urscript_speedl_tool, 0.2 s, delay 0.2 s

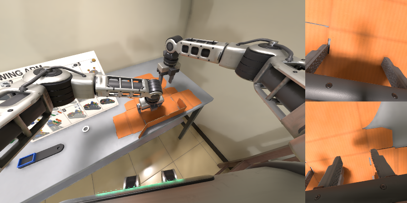R 74 397 459, -9 100 -1, 90 9 42, 58. L -17 477 331, -10 96 25, 92 0 39, 109. Base. Head -8 52. Camera 493, 0 78 62, 100 0 0

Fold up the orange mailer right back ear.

speedl(in_tool([-0.004, 0.118, 0.108, -0.01, -0.03, 0.01]), a=5) # right
rq_move(121) # right
speedl(in_tool([0.000, 0.000, 0.000, 0.00, 0.00, 0.00]), a=5) # left
rq_move(0) # left
set_base([0.000, 0.000, 0.00])
set_head([0.00, 0.00])
